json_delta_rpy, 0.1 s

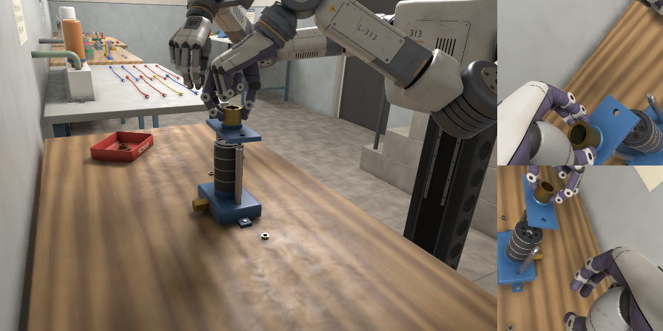R 661 -212 995, 0 -1 -100, 74 67 0, 26, tips 15 27 124, 24 67 125, 6 67 125, -10 40 66, -21 39 60. L 694 -3 976, 0 0 -100, -88 47 0, 24, tips 15 -27 124, 24 -66 125, 7 -67 124, -10 -42 56, -22 -42 51. Base. Camera 1021 542 1136, -51 -77 -38, -84 55 3

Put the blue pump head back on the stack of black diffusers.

{"left": {"position": {"x": -4.4, "y": -10.9, "z": -3.3}, "grip": 0.10}}
